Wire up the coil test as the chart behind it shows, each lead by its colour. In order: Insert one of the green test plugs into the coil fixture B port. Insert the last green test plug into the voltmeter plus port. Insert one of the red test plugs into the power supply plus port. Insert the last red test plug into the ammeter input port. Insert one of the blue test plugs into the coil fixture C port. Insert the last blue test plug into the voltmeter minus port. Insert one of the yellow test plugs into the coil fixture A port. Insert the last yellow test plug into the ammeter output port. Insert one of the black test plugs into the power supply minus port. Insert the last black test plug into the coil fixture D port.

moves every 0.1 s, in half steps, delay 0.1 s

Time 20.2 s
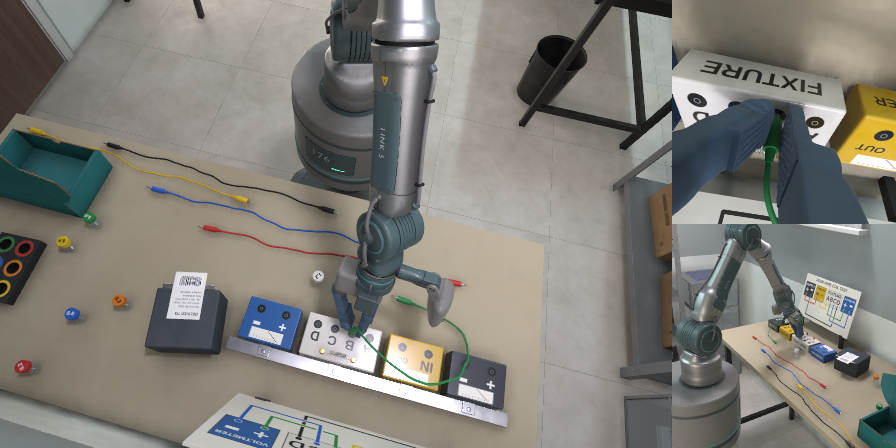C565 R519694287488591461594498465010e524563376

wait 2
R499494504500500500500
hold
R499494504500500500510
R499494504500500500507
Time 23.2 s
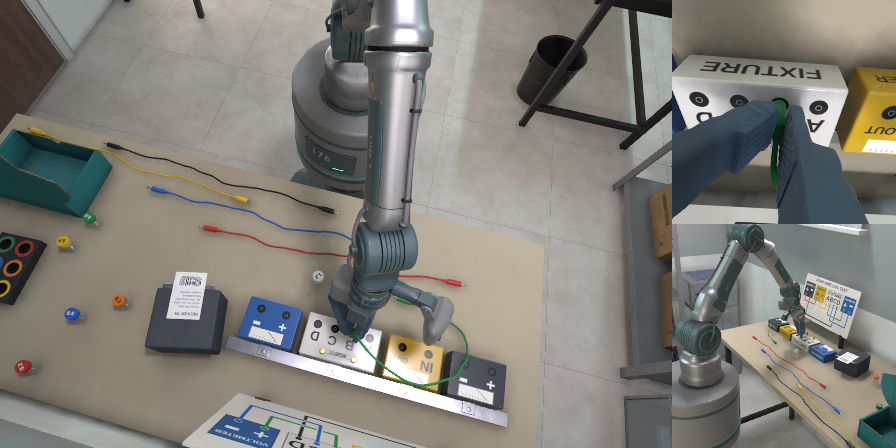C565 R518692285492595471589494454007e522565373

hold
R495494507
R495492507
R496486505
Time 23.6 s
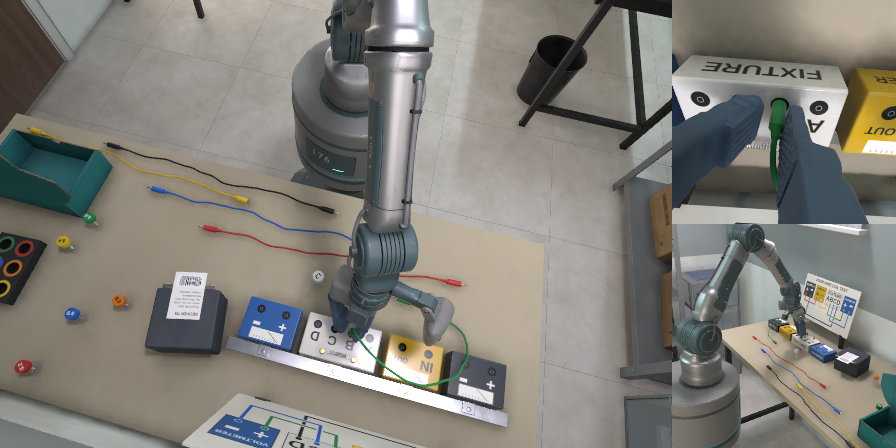C565 R518692285492596472589494455018e522565373

R498474506502500501500
R496458505508494503500
R497448508515486506500
R498442510523480508500
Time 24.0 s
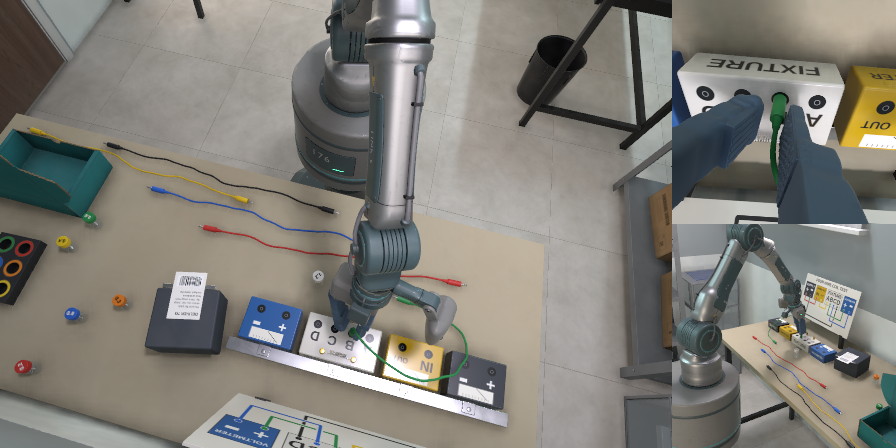C565 R518688285491596474590496456018e522563375

R502442513526474510500
R501442515528472510500
R501442515528472510520
R501442515530474511500
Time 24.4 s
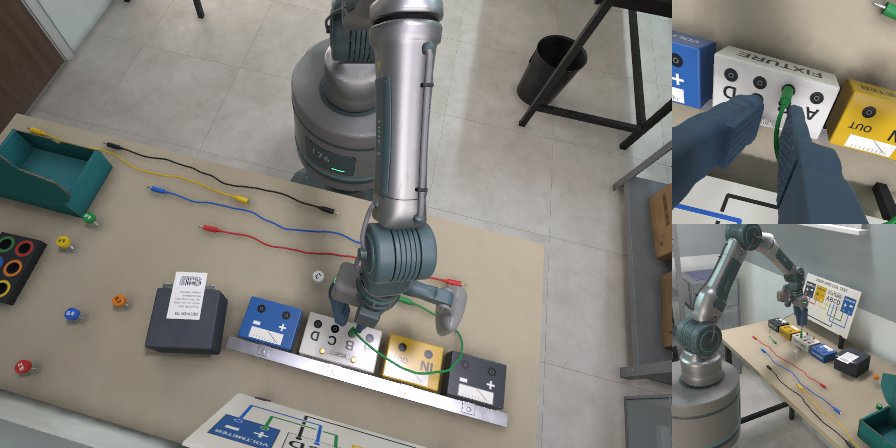C565 R518677287489599489596508472018e523563376

R500444517530474511500
R502444518531474509500
R505446521531472509500
R511448523530472511500
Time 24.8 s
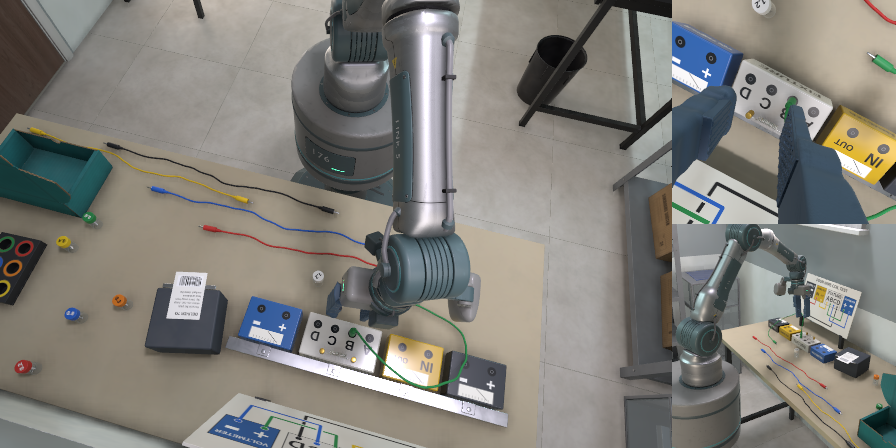C565 R519666290482598506598518493038e525564374

R518458526530472511500
R528480529530474511500
R534504529530474511500
R536522528528474510500
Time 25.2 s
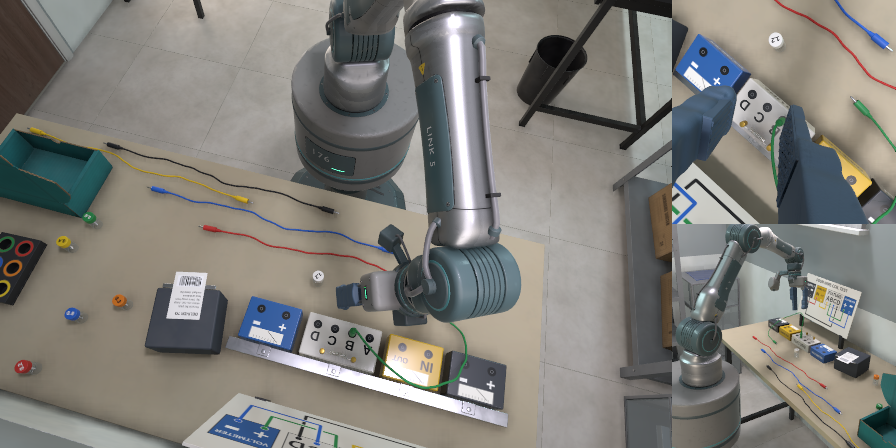C565 R522658295472594522596524517038e529567371

R533528525529472508500
R532532524531472509500
R530534522531472509500
R531536520530474511500
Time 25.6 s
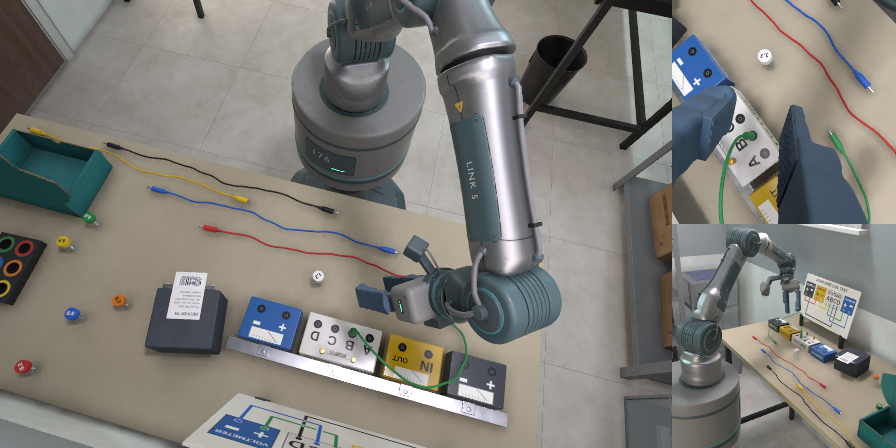C565 R530664300459584535587525543038e538575363

R529534519528474510500
R529536519528474510500
R529536519529472508500
R529536519529472508500
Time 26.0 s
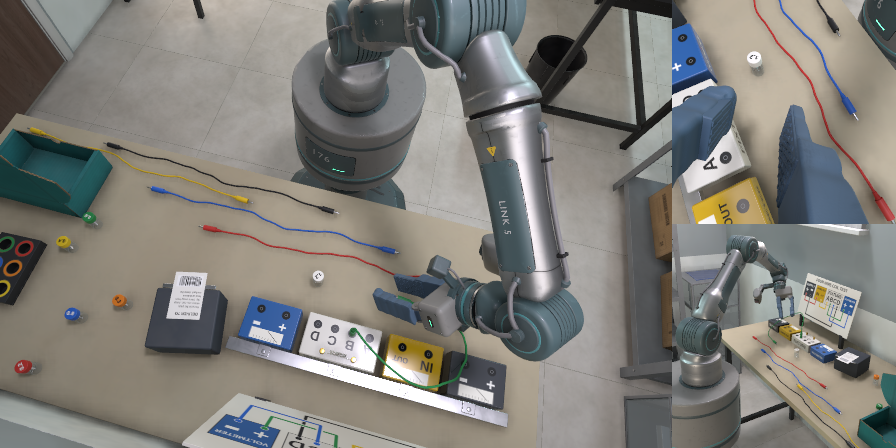C565 R536671303448574541577521560038e544581359

R527536519528472510500
R525538518528474510500
R526540516528474510500
R523540513528472510500
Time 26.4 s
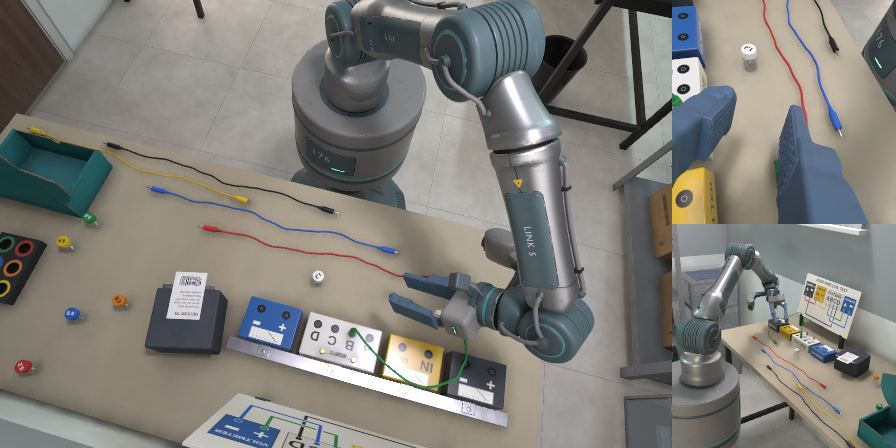C565 R541679306434562543562511578038e553590355

R517542511528472510500
R511546506531472509500
R505550504529474508500
R500544500524476509500
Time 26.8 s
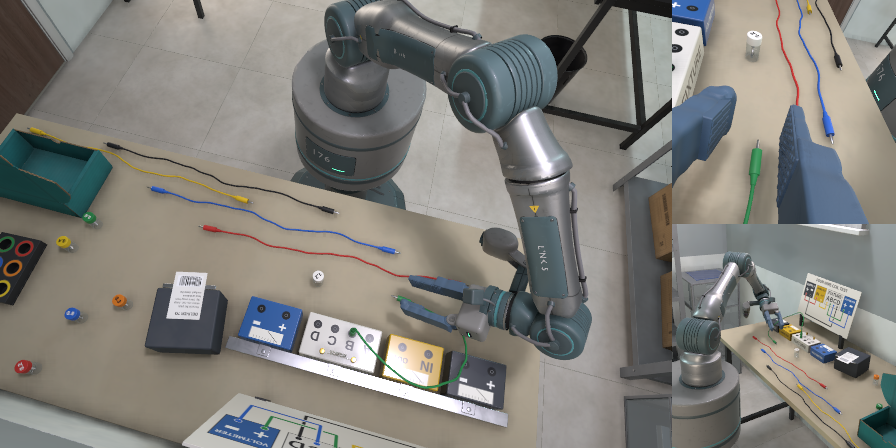C565 R545688308422548541545498589038e561601351

R497534501519482507500
R499524502509490503500
R499516502504496501500
hold
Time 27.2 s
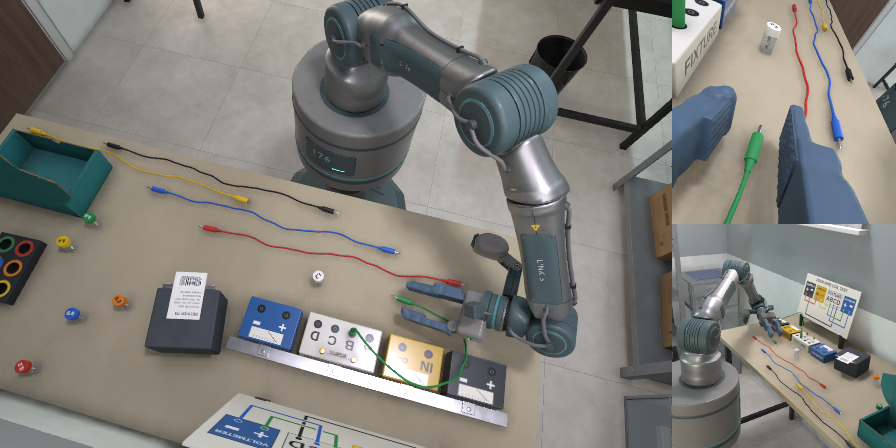C565 R545696308415538537534487593038e566610349

hold
hold
R499498502498500499479
R497502501
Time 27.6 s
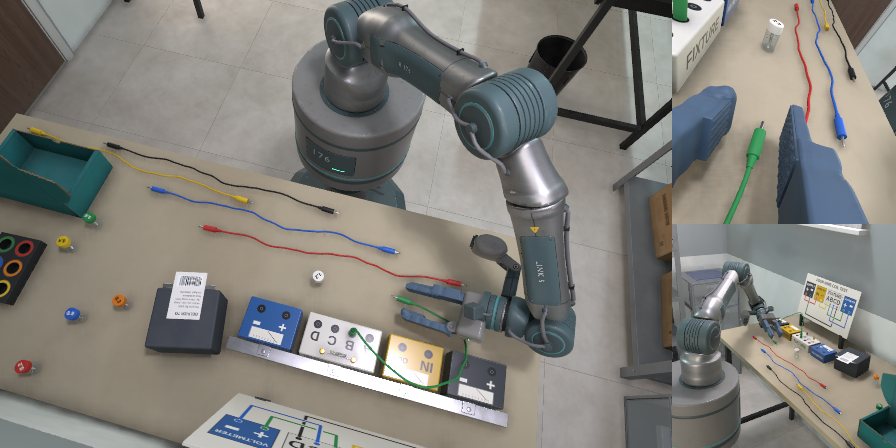C565 R545697307415538536534487593038e566611349

R497506501498502499500
R496508501
R496508501500504500500
R497506501
